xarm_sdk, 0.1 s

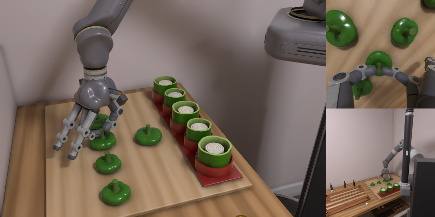R 542 399 46, 1 4 -100, 26 96 5, 9, tips 0 -21 157, 30 118 163, 0 11 159, -30 119 162. Base. Camera 62 1021 569, 36 -79 -50, -91 -41 -1
arm.set_servo_cartesian([542.3, 399.0, 45.6, 177.4, 0.1, 165.0])
arm.set_gripper_position(50)
arm.move_thumb(0.0, -21.3, 157.3)
arm.move_index(30.3, 117.8, 162.8)
arm.move_middle(0.0, 11.0, 158.7)
arm.move_ring(-30.3, 119.4, 161.7)
base.move(0.0, 0.0, 0.0)

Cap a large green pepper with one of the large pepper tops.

arm.set_servo_cartesian([542.3, 399.1, 45.7, 177.4, 0.1, 165.0])
arm.set_gripper_position(0)
arm.move_thumb(0.0, -16.4, 155.3)
arm.move_index(30.3, 110.2, 168.0)
arm.move_middle(0.0, 4.4, 156.7)
arm.move_ring(-30.3, 110.9, 167.6)
base.move(0.3, 0.0, 0.0)
